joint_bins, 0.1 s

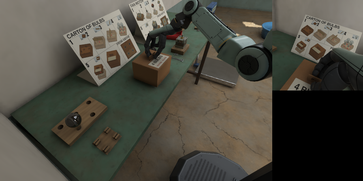R joints 34 12 91 38 -80 -29, 599 -155 137, 5 35 -94, 100 5 7, 16, tips 20 39 149, 31 74 150, 8 74 150, -13 49 77. Torso joints 785. Camera 246 413 546, 46 -54 -71, -80 -60 -6

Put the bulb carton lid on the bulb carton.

128 128 128 128 128 128 36 128 128 128 128 128 128 128 128 128 128 128 128 128
